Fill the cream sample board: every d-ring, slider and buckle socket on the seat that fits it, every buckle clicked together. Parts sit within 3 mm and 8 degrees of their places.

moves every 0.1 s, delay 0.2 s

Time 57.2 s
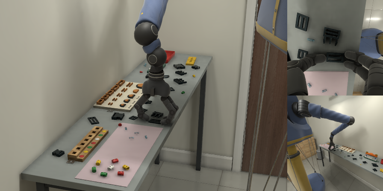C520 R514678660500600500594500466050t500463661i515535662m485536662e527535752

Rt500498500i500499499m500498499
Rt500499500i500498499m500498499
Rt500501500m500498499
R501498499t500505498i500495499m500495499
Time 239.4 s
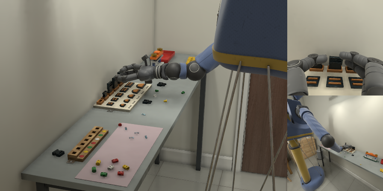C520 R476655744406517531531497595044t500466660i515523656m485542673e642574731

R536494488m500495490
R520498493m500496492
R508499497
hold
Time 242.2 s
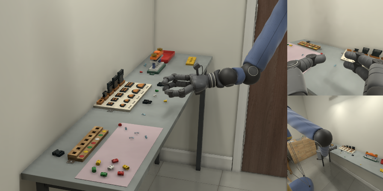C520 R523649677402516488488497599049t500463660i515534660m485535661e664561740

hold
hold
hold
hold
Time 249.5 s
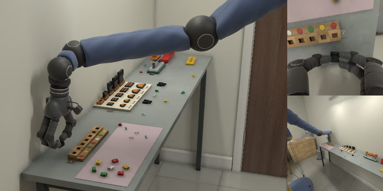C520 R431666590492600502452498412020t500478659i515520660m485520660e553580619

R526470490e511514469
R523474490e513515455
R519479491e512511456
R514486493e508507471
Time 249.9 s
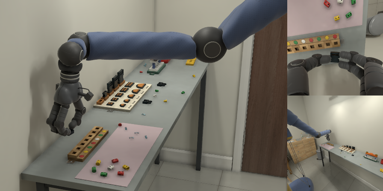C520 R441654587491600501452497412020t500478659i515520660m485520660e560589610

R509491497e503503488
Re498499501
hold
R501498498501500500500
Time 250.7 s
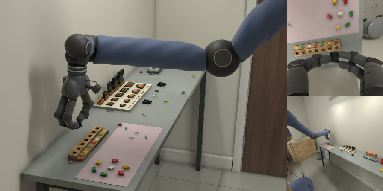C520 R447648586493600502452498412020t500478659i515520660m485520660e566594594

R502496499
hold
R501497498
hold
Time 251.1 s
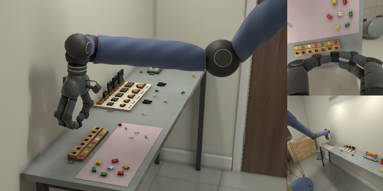C520 R447648585493600502452498412020t500478659i515520660m485520660e566594593

hold
R504499500500503500500
R508500501500508500500
R516503503499520500500e519521502
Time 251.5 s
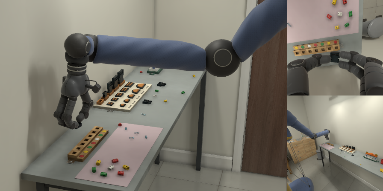C520 R447648585493600502452498412020t500478659i515520660m485520660e565594593

R523507505499531499500e529530502
R530511507499540499500e532530502
R533513508499546499500e532528502
R533514508500547499500e532527504
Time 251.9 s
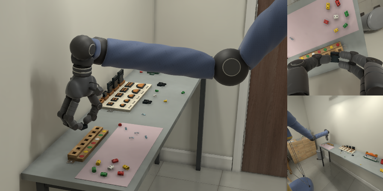C520 R453650587495600503429498430020t500478659i515520660m485520660e574602591

R533515509501547499500e531525507
R534517510501547499500
R532520509501546499500
R527526507501537499500
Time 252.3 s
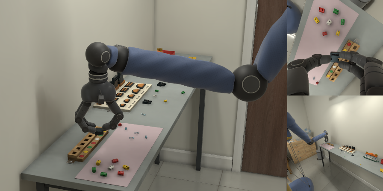C520 R467657591499600504400499495020t500478659i515520660m485520660e590615591

R520530505501527499500
R511524502501515500500
R505514500501506500500
R502504500
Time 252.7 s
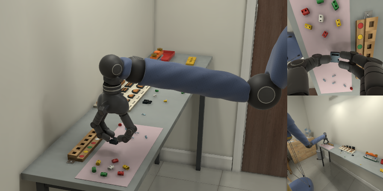C520 R479668595503600505414500550020t500478659i515520660m485520660e602624597

R501500499
hold
hold
hold
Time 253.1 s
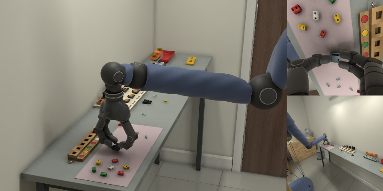C520 R480672595503600506416500555020t500478659i515520660m485520660e604625600

hold
R500499500
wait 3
R501502499
R501505499
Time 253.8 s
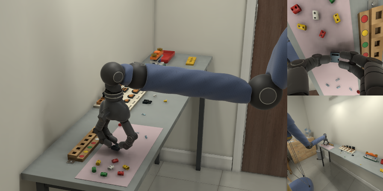C520 R480673596503600505416500555020t500478659i515520660m485520660e604625600

R500506499499500501500
R500505499
R501503499
hold
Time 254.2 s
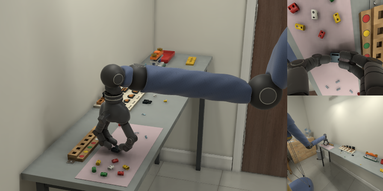C520 R479675595503600505416500555020t500478659i515520660m485520660e604625601

hold
Rt500505498i500496499m500496499
Rt500502499i500499500m500499500
Rt500499500i500501500m500501500
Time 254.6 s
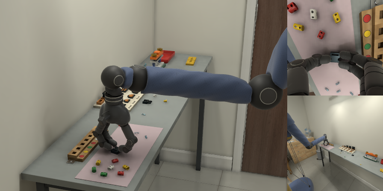C520 R479676595502600505416500555020t500477659i515520660m485520660e604625601

Rt500498500i500502500m500503500
Rt500496500i500504500m500504500
hold
Rm500503500
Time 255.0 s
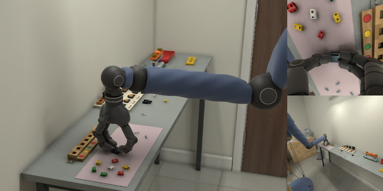C520 R479676595503600505416500555023t500476659i515521660m485522660e604625601

hold
R501496499i500501500
R501484499
R501471499
R501467499
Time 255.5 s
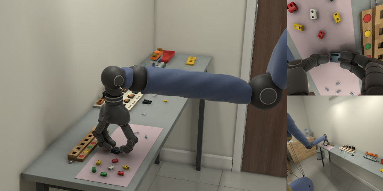C520 R479676595503600505416500555029t500474659i515524660m485525660e604625601

R501471499e491493488
R501483500e492494492
Re494497499
hold
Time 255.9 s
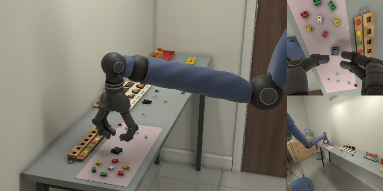C520 R480664595502600504416500555029t500473659i515525660m485525660e603623595

hold
hold
B498497502
R501498499 B494490505
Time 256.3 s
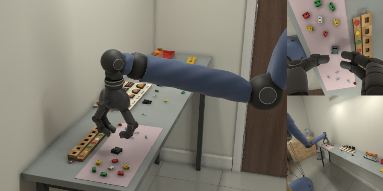C520 R479662595503600504416500555029t500473659i515525660m485525660e602623594

B489483509
B485477513
B481471517
B478465520
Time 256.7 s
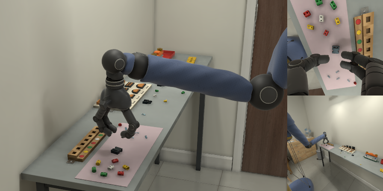C520 R481662596503600505415500553029t500473659i515525660m485525660e604623597

B475460523
B472455526
B469451528
B468448529
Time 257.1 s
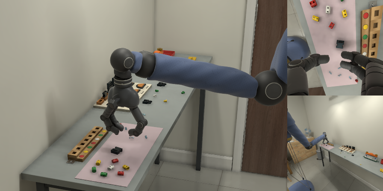C520 R487662599502600505412500548029t500473659i515525660m485525660e610623608

B466445531
B465444532
B464442533
B465443532
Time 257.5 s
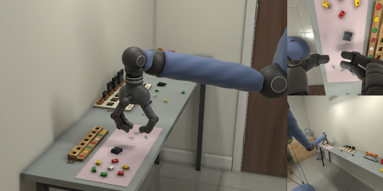C520 R496662605502600505408500540029t500473659i515525660m485525660e618623624

B465444532
B466445531
B468448529
B470451527
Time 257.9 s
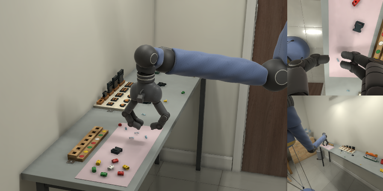C520 R506662612501600505405500531029t500473659i515525660m485525660e624623644

B472454526
B475460523
B478465520
B481471516
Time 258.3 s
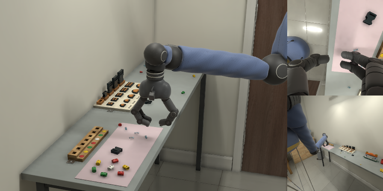C520 R513662619501600505403500522029t500473659i515525660m485525660e628623661

B485477513
B490484509
B494491506
hold
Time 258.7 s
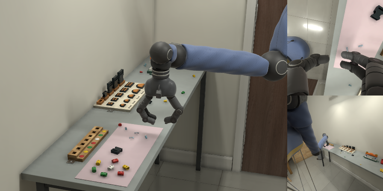C520 R517662623501600505401500517029t500473659i515525660m485525660e630623671

hold
hold
hold
hold
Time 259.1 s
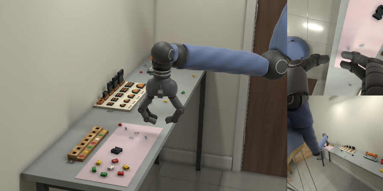C520 R518662624500600505401500516029t500473659i515525660m485525660e630623673

R500498499500497500500t500499500i500501500m500501500
R497498497499491500500
R492499494498480500500
R487499490498468501500
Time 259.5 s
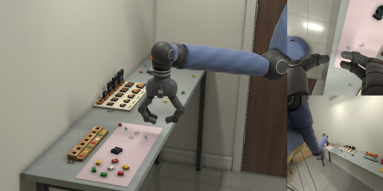C520 R518662624500600505401500514030t500473659i515525660m485525660e630623673

R482498487497459501500
R480498487497454501500
R480498486497452502500e471481492
R480498486497452503500e468480496
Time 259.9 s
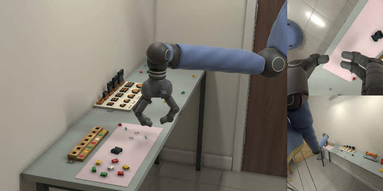C520 R512663620498600502405499469031t500473659i515526660m485526660e625619669

R479498486498452504500e464479502
R480498486499452505500e460478509
R481497486499454505500e462480516
R481497487499456504500e462480523
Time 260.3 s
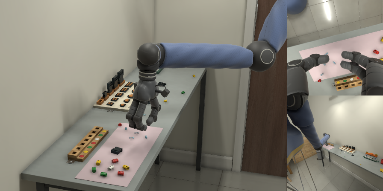C520 R502663613495600496452494413031t500473659i515526660m485526660e612611667

R481498487499455505500e456476530
R481498487499453506500e453472535
R480499488499452507500e457471534
R480498487499454507500e463471527
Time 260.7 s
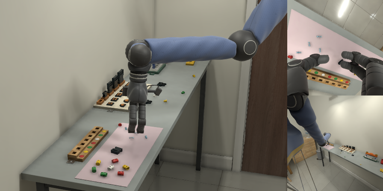C520 R493663606492599491521493403031t500472659i515526660m485526660e596602674

R482499488499459507500e471475518
R485500490500465507500
R491503493500477505500
R496506497499490503500
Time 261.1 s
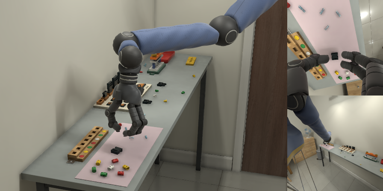C520 R483663601490598486580500440031t500472659i515526660m485526660e580590685

R500505498498497502500
R501501500499499501500
hold
hold
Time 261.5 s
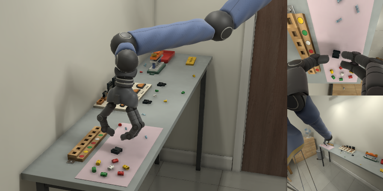C520 R480666599488598483591504459031t500472659i515526660m485526660e577587687

hold
hold
R502498500
R503498499
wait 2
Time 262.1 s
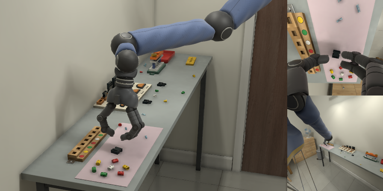C520 R480666599488598483591504459031t500472659i515526660m485526660e577587688

hold
R502503500500499500500
R503508501
R503515501500498500500
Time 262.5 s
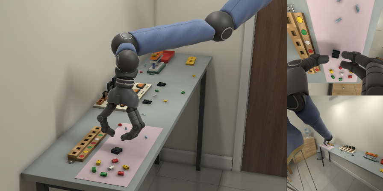C520 R480666599488598483591504459031t500472659i515526660m485526660e577587688

R503520501500497500500
R503517501500498500500
R503510500
R502503500
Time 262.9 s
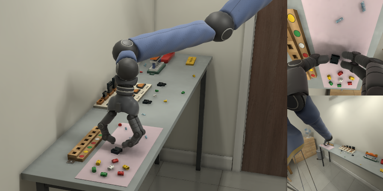C520 R481674599489598483593504462031t500472659i515526660m485526660e577588688

hold
hold
Rt500505500i500496500m500495500
Rt500506500i500495500
Rm500495500
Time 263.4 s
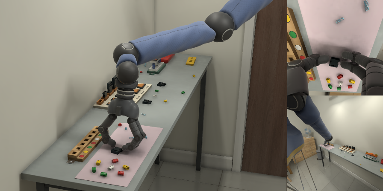C520 R481676599489598482593504463031t500472659i515526660m485526660e578588688

Rt500503500i500495500m500494500
Rt500502500i500495500m500495500
Rt500497500i500495500m500500499
Rt500501498i500499499m500497498
